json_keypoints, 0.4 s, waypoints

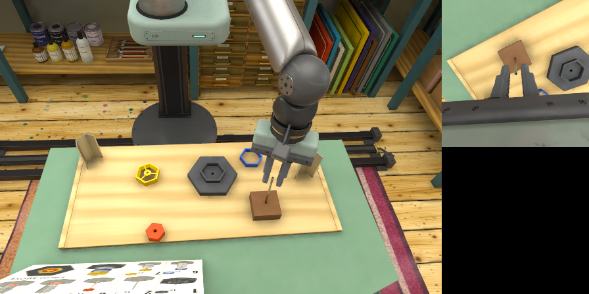R 704 245 873, 16 -6 -98, -34 -94 0, 17. Camera 1034 85 1401, -61 9 -78, 8 100 5
{"arm": {"points": [684.6, 252.4, 991.4, 710.4, 262.5, 873.2, 697.8, 227.7, 873.2]}}

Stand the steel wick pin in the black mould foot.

{"arm": {"points": [684.7, 252.2, 974.4, 710.7, 262.4, 856.2, 698.0, 227.6, 856.2]}}
